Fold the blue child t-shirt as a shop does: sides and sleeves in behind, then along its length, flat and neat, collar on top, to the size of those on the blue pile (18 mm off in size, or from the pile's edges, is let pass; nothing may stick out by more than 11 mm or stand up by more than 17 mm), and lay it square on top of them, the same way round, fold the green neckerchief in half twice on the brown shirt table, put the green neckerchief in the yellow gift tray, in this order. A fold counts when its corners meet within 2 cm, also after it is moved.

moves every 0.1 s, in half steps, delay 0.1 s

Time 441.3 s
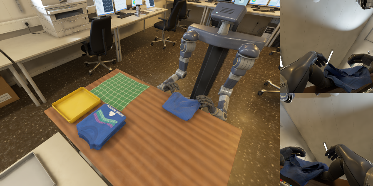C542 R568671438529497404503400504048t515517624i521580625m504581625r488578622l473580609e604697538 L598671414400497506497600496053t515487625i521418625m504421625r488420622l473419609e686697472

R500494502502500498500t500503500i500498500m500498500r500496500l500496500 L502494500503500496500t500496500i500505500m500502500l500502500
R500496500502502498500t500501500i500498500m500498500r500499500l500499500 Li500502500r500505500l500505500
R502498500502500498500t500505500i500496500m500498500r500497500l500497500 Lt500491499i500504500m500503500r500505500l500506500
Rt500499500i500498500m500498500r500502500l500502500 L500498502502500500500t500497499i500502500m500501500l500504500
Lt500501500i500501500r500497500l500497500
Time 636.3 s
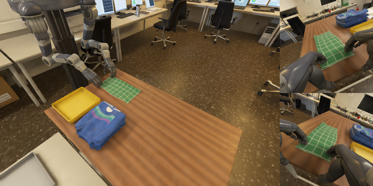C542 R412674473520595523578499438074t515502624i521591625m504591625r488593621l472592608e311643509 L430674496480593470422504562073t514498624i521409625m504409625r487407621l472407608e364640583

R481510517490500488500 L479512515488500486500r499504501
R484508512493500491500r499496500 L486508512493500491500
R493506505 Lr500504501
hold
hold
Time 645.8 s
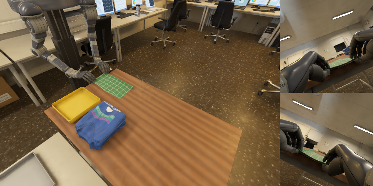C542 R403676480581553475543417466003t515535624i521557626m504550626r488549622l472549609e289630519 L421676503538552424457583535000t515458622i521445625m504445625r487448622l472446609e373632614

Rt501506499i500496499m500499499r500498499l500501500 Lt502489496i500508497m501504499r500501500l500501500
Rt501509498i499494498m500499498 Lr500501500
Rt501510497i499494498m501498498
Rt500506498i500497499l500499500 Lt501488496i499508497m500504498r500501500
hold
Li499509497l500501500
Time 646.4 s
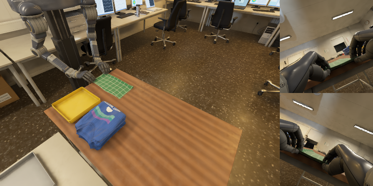C542 R403676480581553475543417466000t515538624i521554625m504551626r487549622l472549609e289630519 L421676503538552423457583535000t516458623i521444625m504445625r487449622l472448609e373632614

Lt501488495m500505498r500501500
R498500500502500502500 L498500500r500502500
R498498500 L498498500502500502500
R498496502 L498496502
R495492503502500500500 L495494503502500502500
R493488505504500503500i499496499 L493490505502500502500
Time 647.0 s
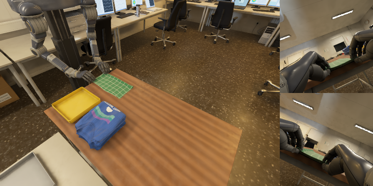C542 R403675480580554475544418465000t515538624i521554625m505551626r487547621l472549609e288629520 L421675503537553424456582536000t516458623i522445625m504446625r487451622l472448609e372631615

R493488505t501507498 L493488505502500502500
R493486505504500503500t500506499 L493488505503500505500
R493488507503500505500 L493488505503500505500
R493484507503500505500 L493486507503500505500
R491482507505500507500t501507498 L493484507505500507500
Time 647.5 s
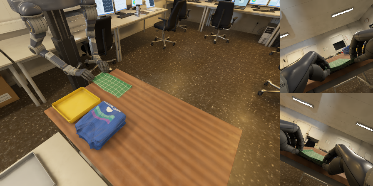C542 R401672482578558477548421462000t515538624i521554625m505551626r488547621l472549609e285626522 L419672505535557426452579538000t516458623i522445625m504446625r487451622l472448609e370628617

R491482507507500507500 L491480507505500507500
R491482507507500507500 L489480506507500507500e488482514
R491480509507500507500 L491480509507500507500
R491478509507500509500 L491480509507500509500
R491478507507500509500 L491478507507500509500
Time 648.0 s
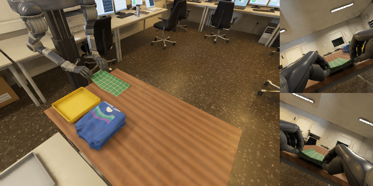C542 R398667484573565481554427457000t515538624i521554625m505551626r488547621l472549609e280620525 L416667507531564429446573543000t516458623i522445625m504446625r487451622l472448609e365622621

R491478507507500509500 L491478507507500509500
R491480507507500507500 L491480507507500509500
R491482507507500507500 L491480507507500507500
R493482507507500509500 L493482507507500507500
R493482505507500509500 L493482505507500509500
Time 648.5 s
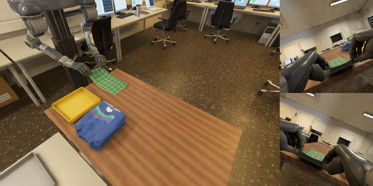C542 R395661486568572485559435453000t515538624i521554625m505551626r488547621l472549609e277614529 L413662509526571434441565547000t515458623i522445625m504446625r487451622l472448609e358616622

R493482505507500507500 L493482505507500509500
R493482507507500507500 L493482507507500507500
R493484507507500509500 L493482507507500507500
R493484505507500509500 L493482505507500509500
R493484505507500507500 L493484505507500509500
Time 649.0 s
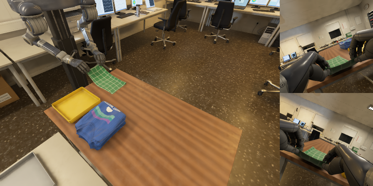C542 R393657488562578490564443449000t515538624i521554625m505551626r488547621l472549609e276609532 L411657511520577439436557551000t515458623i522445625m504446625r487451622l472448609e351610621

R493484505507500507500 L493484505505500509500
R493484503507500509500 L495484503507500509500
R495484503507500509500 L495486503507500507500
R498486502507500507500 L498486502507500507500
R500486500507500507500 L498486502507502509500
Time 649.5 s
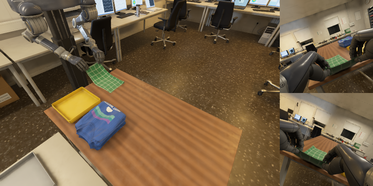C542 R391653489555583495568451445000t515538624i521554625m505551626r488547621l472549609e276605535 L410653512514582444431549554000t515458623i522445625m504446625r487451622l472448609e343605617

R500488500505500507500 L500490500
L500494500502500502500
R502500500
hold
hold
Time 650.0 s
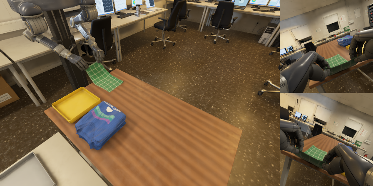C542 R391652490553585497570455444000t515538624i521554625m505551626r488547621l472549609e277605537 L409651512511583445430546555000t515458623i522445625m504446625r487451622l472448609e340604615

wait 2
L500502498
hold
Le507504507
hold
R502498498 L504498499
R505496497502500502500 L507496497502500502500e503508496
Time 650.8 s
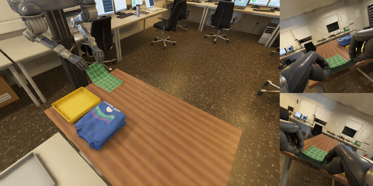C542 R391652490553585497570455444000t515538624i521554625m505551626r488547621l472549609e277605537 L409652512511583445430546555000t515458623i522445625m504446625r487451622l472448609e342605616

R507494493503500505500 L507494493503500505500e498512488
R512492490505500505500 L510490489505500507500e492516476
R516488488507500507500 L514488488507500507500
R516486486507500509500 L518486487507500509500
R519486483509500509500 L521486485509500509500
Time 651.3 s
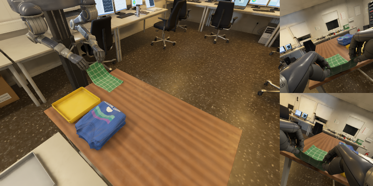C542 R394649488549587501572461442000t515538624i521554625m505551626r488547621l472549609e284611539 L412649510507586449428539557000t515458623i522445625m504446625r487451622l472448609e340610608

R521486483509500509500 L521486483509500509500
R521486481508500511500 L521486481508500511500
R521486481508500511500 L521486481508502511500e523556445
R523486483509500509500 L521488481508502511500e538560453
R523490483509498509500e553562458 L521488483508500511500e547560457
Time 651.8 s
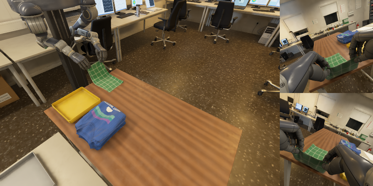C542 R399646483540591507575472440000t515538624i521554625m505551626r488547621l472549609e299624537 L417646506497590456425527560000t515458623i522445625m504446625r487451622l472448609e344623593

R523492483509498509500e550566441 L521490483507500509500
R521492483509500509500e549562435 L521492481507500509500
R521492481509500509500 L521492481509500509500
R522492479508500511500 L523492481509500509500
R524494479508500511500 L525494482509500509500
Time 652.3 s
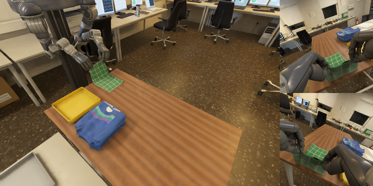C542 R405644478531594515577484439000t515538624i521554625m505551626r488547621l472549609e313641519 L423644501489592463423516561000t515458623i522445625m504446625r487451622l472448609e361638582

R525494482509500509500 L525494480508500511500
R525494482509500509500 L524494479508502511500
R524494479509500509500 L524494479509502509500
R524496479509500509500 L523496481509500509500
R523498481509500509500 L523498481507500509500
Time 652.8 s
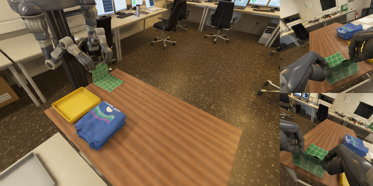C542 R412642473522595522578497437000t515538624i521554625m505551626r488547621l472549609e325647489 L430642496480593471422503562000t515458623i522445625m504446625r487451622l472448609e393647578

R523500483507500509500 L523500483507500509500
R521502483507500509500 L523502483509500509500
R521504483509500509500 L521506483509500509500
R521508481509500509500 L521508481506500511500
R521512483507500509500 L521512483506500511500
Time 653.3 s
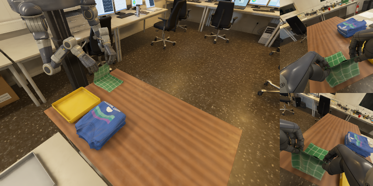C542 R418643468513595530578509438000t515538624i521554625m505551626r488547621l472549609e333644471 L436644491471593478422491562000t515458623i522445625m504446625r487451622l472448609e415644576

R521516483507500509500 L521514483507500509500
R521518485507500509500 L521516483507500507500
R519516485507500507500 L519518485507500507500
R519516485507500507500 L518518487507500509500
R516516486507500507500 L516516486507500509500e532486491
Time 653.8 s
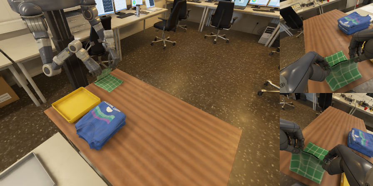C542 R424648463504593536576520439000t515538624i521554625m505551626r488547621l472549609e338640463 L442648486463591484424479561000t515458623i522445625m504446625r487451622l472448609e424641572

R516516486507500507500 L516516486505500507500e530486491
R516518486507500507500 L516516486505500507500e524488490
R516518486505500509500 L516518488507500507500
R514518486505500509500 L516520488507500507500
R514520488507500507500i500496499 L514518488505500507500
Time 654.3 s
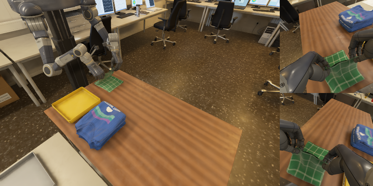C542 R429653460496591542574530440000t515538624i521554625m505551626r488547621l472549609e343637459 L447653483456589490426470560000t515458623i522445625m504446625r487451622l472448609e431638569

R514520490507500507500 L514518488505498507500
R512516490505500507500e513486482 L512516490505498507500
R509514491503500505500 L509514491505500505500
R507510493504500503500 L507510495504500503500
R505506497502500502500m500496499 L505506497502500502500
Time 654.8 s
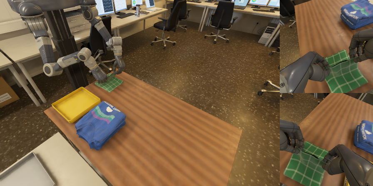C542 R432658457491588546572538442000t515538624i521554625m505551626r488547621l472549609e346635455 L450658480450586494427462558000t515457623i522445625m504446625r487451622l472448609e434635567

hold
Ri500496498 L500500500
R498500502i500495499m500495498 L498500502
hold
hold
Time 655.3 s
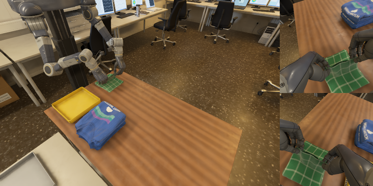C542 R433659456490588547572539442000t516538624i521553626m504550626r488547621l472549609e346634455 L451659479449586494428461557000t515457623i522445625m504446625r487451622l472448609e434635566

Rt500509497
R498498502
L498498502
hold
R498498502
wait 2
R500502500502500500500 L500502502502500502500
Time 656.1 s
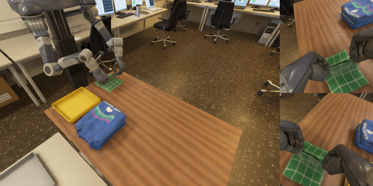C542 R433659457490588547572539442000t516538624i521553626m504549626r488547621l472549609e346634455 L451659479449586494428461557000t515457623i522445625m504446625r487451622l472448609e434635566

R502504498502500502500 L502504500
R507508495502500502500 L507508495502500502500
R511512492504500503500 L509510493504500503500
R514516490503500505500 L511514492503500505500
R514516490503500505500 L511516492503500505500
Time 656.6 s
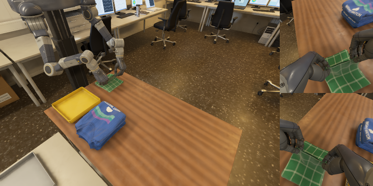C542 R435661455488586549571542444000t516538624i521553626m504549626r488547621l472549609e349633454 L452661478447585497429458556000t515457623i522445625m504446625r487451622l472448609e436634564

R514518490503500505500 L511516492503500505500
R514518488505500505500 L511516492503500505500
R513516492505500505500 L509514491503500505500
R509514491503500505500 L509512493503500505500
R507514493501500504500 L507512495503500505500
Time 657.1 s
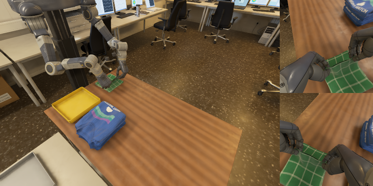C542 R438666453484584552569547445000t516538624i521553626m504549626r488547621l472549609e353630453 L455665476443582499431453555000t515457623i522445625m504446625r487451622l472448609e438632562

R507512495502502502500 L505512495504500503500
R507510495502502502500 L505510495504500503500
R505512495504500503500 L507510497
R505512495503500505500 L507512497501500504500
R505512497 L505510495503500505500
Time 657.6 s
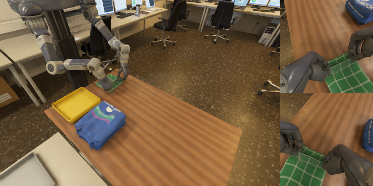C542 R441670451481581555567552447000t516538624i521553626m504549626r488547621l472549609e357628452 L458669474440580502433449553000t515457623i522445625m504446625r487451622l472448609e440629559

R505510497502500502500 L505508497
R503508496 L502506498502500502500
R502504498502500502500 L500504500
R500502500 L500502500
hold
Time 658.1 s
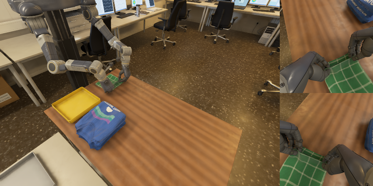C542 R442672450479580556565555448000t516539624i521553626m504549626r488547621l472549609e359626451 L459671473438578504435446553000t515457623i522445625m504446625r487451622l472448609e441628557

hold
hold
R500498500 L500500500
L500500498
R502498498 L500500498
hold
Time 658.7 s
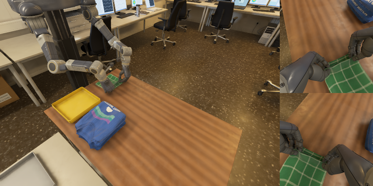C542 R442672449479580556565555447000t516539624i521553626m504549626r488547621l472549609e359626451 L459672473438578504434446552000t515457623i522445625m504446625r487451622l472448609e441628556

R498498502t499506499i500498499m500500499r500502500l500503500 L498498502t501492498i499507498m500502499r500498500l500499500
R495496505t499501499i500501499m500505499r500507500l500506500 L495496503t500501500i499501499m500498500r500493500l499494500
R493496505t499496500i500506499m500510499r500511501l500510500 L495496505t500507501i499497500m500495500r500492500l500493500
R493494503t499497500i500503500m500507500r500508501l500507500 L495494505t500508501i500496499m500495500r500492500l500493500
R493494503t499493501i500507501m500508501r500508500l500508500 L493494505t500510501i500494500m500494500r500493500l500493500
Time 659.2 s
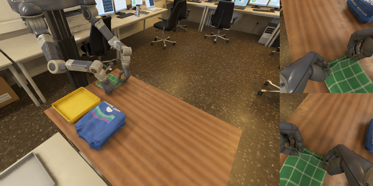C542 R442672450479580556565555448005t515537624i521557625m504557625r488557622l472558609e359627451 L459671473438578503434446553005t515463624i521443625m504442625r487443622l472442609e441628557

R495496505i500505500r500506500l500507500 L493496505t500506501r500494500l501494500
R495496505t500494500i500505500m500505500r500506500l500507500 L495496505t500505500i500496500m500496500r500495500l501494500
R493494505t500498500r500503500l500504500 L495496505t500504500i500496500m500496500r500495500l501495500
R493494505t500496500i500504500m500504500r500504500l500504500 L495496505t500504500i500496500m500496500r500496500l500496500
R493496505 L493496505t500504500i500496500m500496500r500496500l500496500
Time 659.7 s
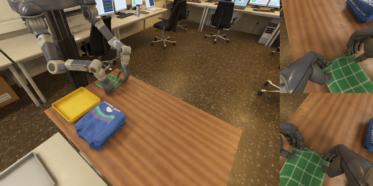C542 R441670451479580556565554447018t515530624i521563625m504564625r487564622l472566609e358627452 L458670474438578503434446553021t515471624i521435625m504436625r487435622l473433609e440629558

R495496505t500495500i500505500m500505500r500505500l501505500 L493494505t500503500i500496500m500496500r500497500l500496500
R495496503r500503500
Rl500502500 L498496502l500499500
R500498500 L500498500t500501500
R505498497498500498500 L505498497
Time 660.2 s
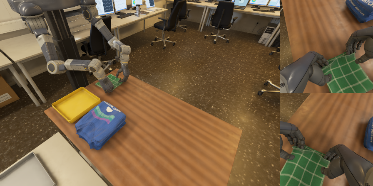C542 R440670451479580556565555447028t515526624i521568625m504569625r487569622l472571609e357628452 L457669475438578504434446552027t515474624i521431625m504432625r487432622l472429609e440629558

R507498495 L507498495498500498500
R507498495498500498500 L507496493
R507496493498500498500 L507498493498500498500
R509498493496500497500 L509498493497500495500
R509498493 L509498493
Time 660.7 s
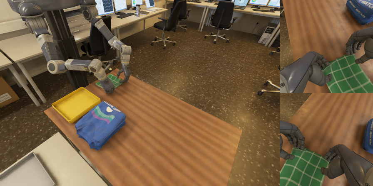C542 R443670449480581555567552446028t515526624i521568625m504569625r487569622l472571609e359627451 L460669473440580502433448553028t515474624i521431625m504432625r487432622l472429609e441628557

R507498493498500498500 L507498495498500498500
R507496493499500496500 L505498495498500498500
R505498497 L505498495
R502498498l500501500 Lr500499500
R500496500498500498500 L500494500498500498500
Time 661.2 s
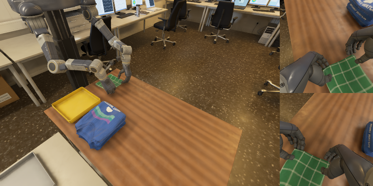C542 R445670447482582554568550446028t515526624i521568625m504569625r487569622l472571609e360626451 L462669471441581502433450554028t515474624i521431625m504432625r487431622l472429609e442627556

R500492500t500499500i500501500m500501500r500501500 L500490500t500501500i500499500m500499500r500499500l500499500
R498486500496500497500 L500486500496500497500e507496505
R500480500495500495500t500498500i500502500m500502500r500502500l500502500 L502482500495500495500t500502500i500499500m500498500r500498500l500498500
R500478500495500493500m500501500 L502478500495498493500
R500478500495500493500t501498500i500502500m500502500r500502500l500502500e495496493 L500478500495498493500t500502500i500498500m500498500r500498500l500498500
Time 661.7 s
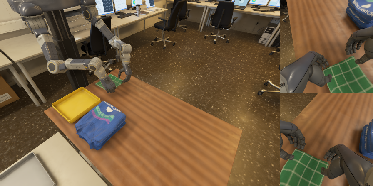C542 R445666447485585551570546444031t514524624i521570626m504570625r487570622l472573609e358626451 L462665471444583498430454555031t515476624i521430625m504430625r487429622l472428609e442627557

R500478498495500493500m500501500 L500478500495500493500
R500476500495500493500t500497500i500502500m500502500r500502500l500502500 L498478500495502493500t500503500i500497500m500498500r500498500l500498500
R497478504495500493500r500502500 L496478501493500493500l500498500
R495478505493500493500t500496500i500503500m500503500r500504500l500504500 L495478505493500493500t500504500i500497500m500496500r500496500l500496500
R491478507493500491500m500503500 L495478507493500493500
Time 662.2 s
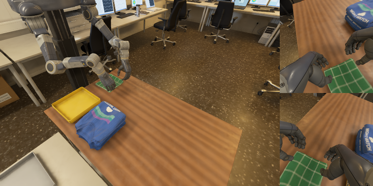C542 R446660447491588546572538442037t515520624i521573626m504573625r487574622l472576609e356627450 L462660470450586494427462558038t514480624i521427625m504427625r487426622l472424609e441629560

R489476508493500491500t500497500i500503500m500503500r500503500l501503500 L491478509493500491500t501504500i500496500m500496500r500496500l500496500
R486476510493500491500t500496500i500504500m500504500r500503500l501503500 L488478510493500491500t501504500i500496500m500497500r500497500l500497500
R484474512491500491500l500503500 L486476512491500491500t500504500i500496500m500496500r500496500l500496500
R482476511491500491500t500495500i500505500m500505500r500505500l500505500 L486476514491500491500t500504500i500496500m500496500r500496500l500496500
R482476513491500491500t500497500i500503500m500503500r500503500l500503500 L486474514492500489500t500504500i500496500m500496500r500496500l500496500
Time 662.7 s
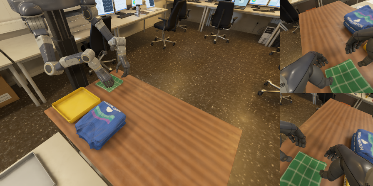C542 R442654449500592540575527440048t515515624i521578626m504579625r487579622l472581609e350631452 L460654473458590487424473560049t515485624i521421625m504421625r487420622l472418609e438632564

R481476515491500491500t500494500i500506500m500505500r500506500l500505500 L484476514492500489500t500505500i500495500m500495500r500495500l501496500
R479476515491500491500t500497500i500503500m500503500r500503500l500503500 L483478516491500491500m500497500r500497500l500497500
R480476513491500491500t500494500i500506500m500506500r500506500l501503500 L483478516493502491500t500505500i500495500m501495500r500495500l500495500
R482478513493498491500t500497500i500503500m500503500r500503500l500503500 L484480514493502491500i500497500m501497500r500497500l500497500
R484480514493498491500t500494500i500505500m500505500r500505500l500503500 L486482512493500491500t500505500i500495500m500495500r500495500l501498500
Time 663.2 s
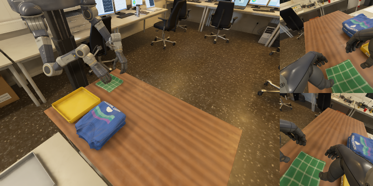C542 R438648452508594532577515438062t515508624i521586626m504586625r487586622l473587609e345635456 L456648476467592481423485562063t515492624i521414625m504414625r487414622l472411609e433636568

R484484512495500493500t500496500l500501500 L488482512493500493500t500503500i500497500m500497500r500497500l500498499
R486486510495500493500t500496500i499504500m500505500r500504500l500504499 L490484511495500495500t500504500i500496500m500496500r500496500l500496499
R489488508497500495500t500497500i499503500r500503500 L491488509497500495500t500503500
R491492507496500497500i500502500l500504499 L491492507497500495500t500503500i500498500m500498500
R495494505498500498500 L493496505
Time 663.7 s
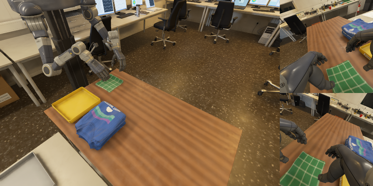C542 R435644454513595528578508438073t515503625i521591626m504591625r487591622l472593608e342637459 L454644478472593476422493562072t515497624i521409625m504409625r487409622l473409608e430638571

hold
hold
hold
R493502507500500498500 L493502505
R486506514499500496500e482510511 L484506510498500498500e488508512
R476512523499500496500 L473512518496500497500
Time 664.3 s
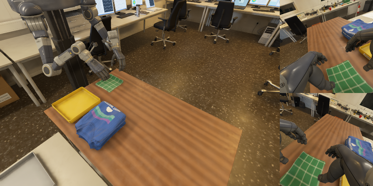C542 R434645455515595528578507438073t515503625i521591626m504591625r487591622l473592608e339639460 L453645479473593476422493562073t515498624i521409625m504409625r487409622l473408608e428639572

R469518528499500494500 L464518523494500497500
R464524537499500492500 L455524527493500495500
R459528542500500490500 L451528531493500495500
R457530544500500490500 L448530532493500495500
R457532544500500490500 L448530532493500495500
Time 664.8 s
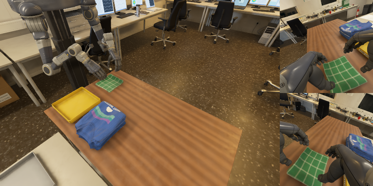C542 R425651464522594528578500438073t515503625i521591626m504591625r487591622l473592608e327646482 L442651485476593470422500562073t515498624i521409625m504409625r487409622l473408608e402646578

R459532540497500491500 L451532531495500495500
R462532536497500491500 L455532527495500495500
R469532530499500494500 L464532523
R476530523499500496500 L473530520498500498500
R483528516 L482528513498500498500
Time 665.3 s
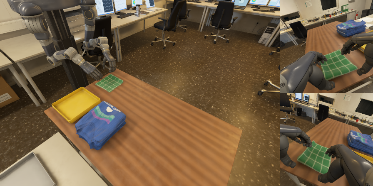C542 R416659473529592526578493438073t515503625i521591626m504591625r487591622l473592608e319642516 L431659492480592466422506562073t515498624i521409625m504409625r487409622l473408608e367642577

R488528510 L486528510498500498500
R491528509 L491528509
R491528509498500500500 L491528507e485492516
R493526507498500498500 L491528507e491494519
R495524507 L493524507498500498500
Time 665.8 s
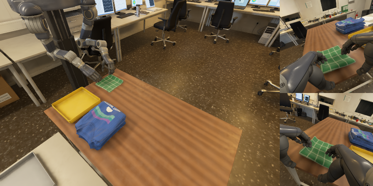C542 R413667476530592525578492438073t515503625i521591626m504591625r487591622l473592608e316639524 L428667495481592465422508562073t515498624i521409625m504409625r487409622l473408608e360638580

R495522505 L495520505
R495516503 L495518503
R496512501 L498512500
R498510502 L500510500
R500510500 L500508502
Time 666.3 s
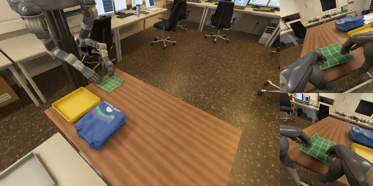C542 R412672476531592525578491438073t515503625i521591626m504591625r487591622l473592608e314637526 L427672495482592464422509562073t515498624i521409625m504409625r487409622l473408608e358637581

R500508500 L500506502r500499500
L498504500
R498502502 L498504500
hold
L500500502
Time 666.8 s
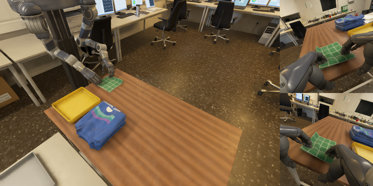C542 R412674476531592525578491438073t515503625i521591626m504591625r487591622l473592608e314637526 L427674495482592464422509562074t515498624i521409625m504409625r487408622l473408608e358637581

hold
R500500500 Lr501500500
hold
R498500502 L498500502
R497500504498500498500 L495500503498500498500
R495502505495500495500 L493502505495500495500r499500500
R493504507493500493500 L491504505493500493500e487490518
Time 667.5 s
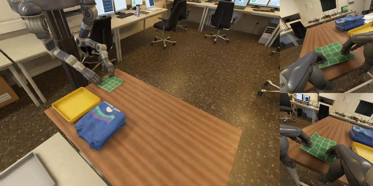C542 R412674477532592524578489438073t515503625i521591626m504591625r487592622l473592608e313637527 L427674496484591463422511562074t515498624i521409625m504409625r488408622l473408608e356636582

R490504511493500491500e472488512 L491504507493500491500e486488524
R488504510492500489500e467486507 L488504510491500491500
R488506510492500489500 L488506510490500488500
R489506508490500488500 L488508510492500489500
R488506510490500488500 L489506508492500489500
